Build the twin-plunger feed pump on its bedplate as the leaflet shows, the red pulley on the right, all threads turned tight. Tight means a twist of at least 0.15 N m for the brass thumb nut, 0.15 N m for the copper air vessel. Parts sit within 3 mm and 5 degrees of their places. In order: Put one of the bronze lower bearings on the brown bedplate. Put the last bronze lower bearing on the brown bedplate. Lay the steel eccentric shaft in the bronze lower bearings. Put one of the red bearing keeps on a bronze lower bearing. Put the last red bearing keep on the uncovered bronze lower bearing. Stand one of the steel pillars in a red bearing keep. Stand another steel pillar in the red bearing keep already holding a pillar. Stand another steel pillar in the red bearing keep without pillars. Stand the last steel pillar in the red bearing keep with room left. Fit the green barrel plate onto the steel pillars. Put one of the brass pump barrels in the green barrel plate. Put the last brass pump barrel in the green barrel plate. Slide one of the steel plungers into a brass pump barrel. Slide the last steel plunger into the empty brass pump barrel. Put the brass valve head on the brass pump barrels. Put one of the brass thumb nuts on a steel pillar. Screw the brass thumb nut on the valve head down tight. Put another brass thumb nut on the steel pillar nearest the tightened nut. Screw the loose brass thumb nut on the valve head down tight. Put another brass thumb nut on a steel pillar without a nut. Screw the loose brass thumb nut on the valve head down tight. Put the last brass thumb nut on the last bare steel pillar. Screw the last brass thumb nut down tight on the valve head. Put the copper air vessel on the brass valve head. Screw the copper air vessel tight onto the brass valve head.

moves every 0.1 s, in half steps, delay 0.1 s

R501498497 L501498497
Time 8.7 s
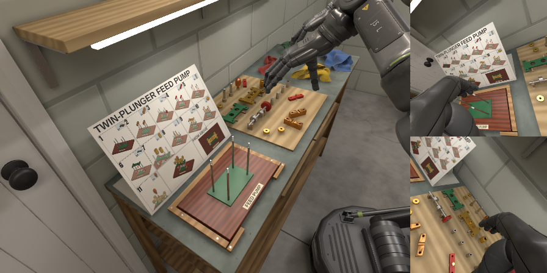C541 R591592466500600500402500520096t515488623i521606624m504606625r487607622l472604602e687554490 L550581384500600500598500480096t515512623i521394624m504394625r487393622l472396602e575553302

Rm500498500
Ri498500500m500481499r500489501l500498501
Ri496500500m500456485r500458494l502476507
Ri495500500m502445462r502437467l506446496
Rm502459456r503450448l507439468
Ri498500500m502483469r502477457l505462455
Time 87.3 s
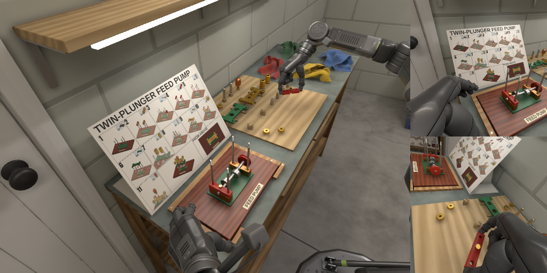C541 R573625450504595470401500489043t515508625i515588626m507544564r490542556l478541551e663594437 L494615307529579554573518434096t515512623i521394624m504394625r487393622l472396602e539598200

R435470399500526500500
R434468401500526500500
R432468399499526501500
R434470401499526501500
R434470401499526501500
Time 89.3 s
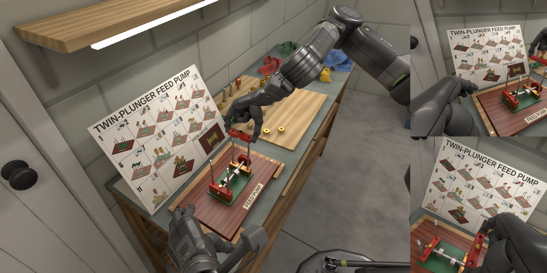C541 R517607370483595476419500558043t515508625i515588626m507545563r490542556l478542551e594562430 L494615307529579554573518434096t515512623i521394624m504394625r487393622l472396602e539599200

hold
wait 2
R503498503
hold
hold
R503498500
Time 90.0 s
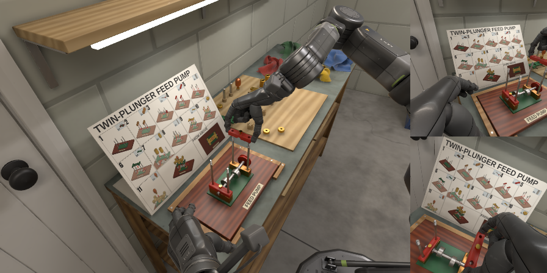C541 R517607370483595476419500558043t515508625i515588626m507545563r490542556l478542551e595562430 L494615307529579554573518434096t515512623i521394624m504394625r487393622l472396602e539599200

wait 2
R503504500501500499500
R503512500501502496500
R503516500
R503514500
R503514500
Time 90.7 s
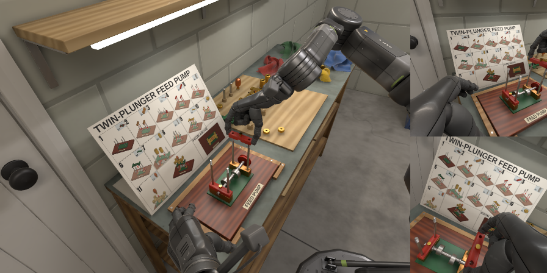C541 R517610370484596476419501559043t515508625i515588626m507545563r490542556l478542551e594563430 L494615307529579554573518434096t515512623i521394624m504394625r487393622l472396602e539599200

R503516500
R503518500
R503516500t500517498r500501499
hold
R503504500
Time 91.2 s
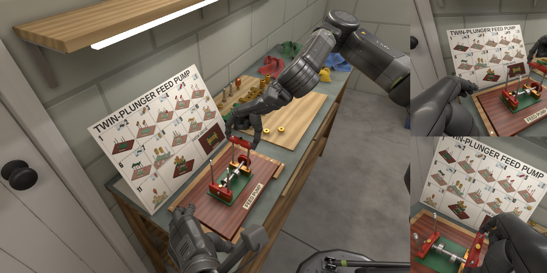C541 R517614370484596476419501559043t515508624i515588625m507545563r490543556l478542551e593564430 L494615307529579554573518434096t515512623i521394624m504394625r487393622l472396602e539599200

hold
hold
hold
R501504501500498500500
hold
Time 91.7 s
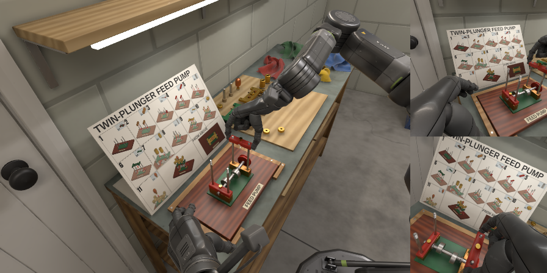C541 R517614370484596476419501559043t515508624i515588625m507545563r490543556l478542551e593565430 L494615307529579554573518434096t515512623i521394624m504394625r487393622l472396602e539599200

hold
hold
hold
hold
R503502503493500505500
R504510504486500509500
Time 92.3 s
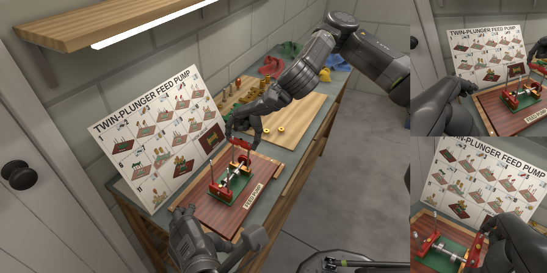C541 R517615370483595475419501558043t515508624i515588625m507545563r490543556l478542551e594566431 L494615307529579554573518434096t515512623i521394624m504394625r487393622l472396602e539599200

R506520505482500513500e528526523
R504528504482500513500
R503542503486500509500
R503554503
R503562500
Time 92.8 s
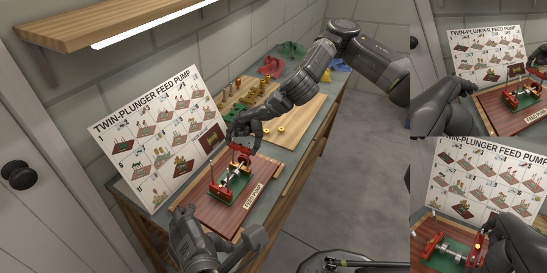C541 R517623371476590464419501558043t515508624i515588625m507545563r490543556l478542551e598573435 L494615307529579554573518434096t515512623i521394624m504394625r487393622l472396602e539599200

R503562500
R503558500e492526500
R503550500e490518496
R503536500
R503524500
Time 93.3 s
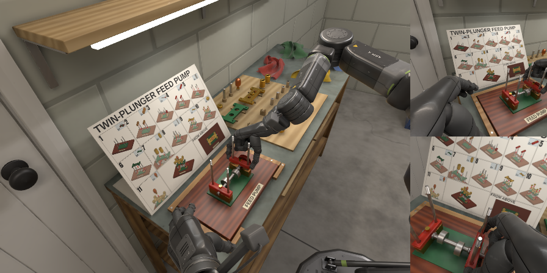C541 R517636371476590464419501558043t515508624i515588625m507545563r490543556l478542551e597579435 L494615307529579554573518434096t515512623i521394624m504394625r487393622l472396602e539598200

hold
R501502501
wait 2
Rt500509500i500492500
Rt500501500i500500501
Rt500499500i500501500
Rt500499500i500501500
Rt500498500i500502500
Rt500498500i500503500
Rt500491500i500506500m500499504r500498504l500499503
